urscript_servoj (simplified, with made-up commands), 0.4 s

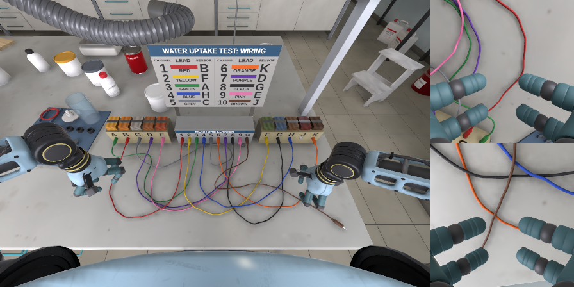R joints 86 84 -120 131 66 -65 64, 313 -305 70, 1 0 -100, 98 -20 1, 29, tips 19 -22 109, 19 23 109, -19 23 109, -19 -22 109. L joints 46 94 -67 133 77 -73 -14, 319 337 131, 0 0 -100, -56 83 0, 28, tips 19 22 109, 19 -22 109, -19 -22 109, -19 22 109. Torso joints 856. Base. Head 0 56. Camera 123 0 644, 56 0 -83, 0 -100 0
right: servoj([1.5092, 1.4601, -2.0951, 2.2851, 1.1478, -1.1398, 1.1218])
right: rq_move(189)
right: set_thumb([0.019, -0.022, 0.109])
right: set_index([0.019, 0.023, 0.109])
right: set_middle([-0.019, 0.023, 0.109])
right: set_ring([-0.019, -0.022, 0.109])
left: servoj([0.8107, 1.6334, -1.1766, 2.3257, 1.3470, -1.2735, -0.2358])
left: rq_move(190)
left: set_thumb([0.019, 0.022, 0.109])
left: set_index([0.019, -0.022, 0.109])
left: set_middle([-0.019, -0.022, 0.109])
left: set_ring([-0.019, 0.022, 0.109])
set_torso([0.856])
set_base([0.000, 0.000, 0.0000])
set_head([-0.0005, 0.9802])

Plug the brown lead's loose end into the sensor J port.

right: servoj([1.4770, 1.6561, -2.0928, 2.3216, 1.1195, -1.1245, 1.3014])
right: set_index([0.019, 0.022, 0.109])
right: set_ring([-0.019, -0.023, 0.109])
left: servoj([0.8108, 1.6326, -1.1765, 2.3253, 1.3463, -1.2743, -0.2354])
